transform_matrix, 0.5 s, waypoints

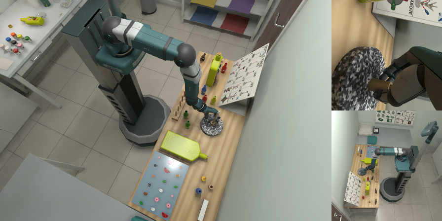R 631 -27 54, 43 -51 -75, 75 66 -1, 19, tips 15 28 125, 21 63 126, 4 62 126. Base. Camera 569 -488 1163, -21 34 -91, 91 41 -6
matrix: -0.498 0.754 0.429 0.631 0.557 0.657 -0.508 -0.027 -0.665 -0.014 -0.747 0.054; gripper: 0.019; thumb: 0.015 0.028 0.125; index: 0.021 0.063 0.126; middle: 0.004 0.062 0.126
base: 0.000 0.000 0.000

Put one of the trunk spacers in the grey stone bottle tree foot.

matrix: -0.468 0.718 0.515 0.631 0.483 0.696 -0.531 -0.027 -0.740 0.000 -0.672 0.088; gripper: 0.029; thumb: 0.015 0.024 0.125; index: 0.021 0.069 0.125; middle: 0.004 0.069 0.125
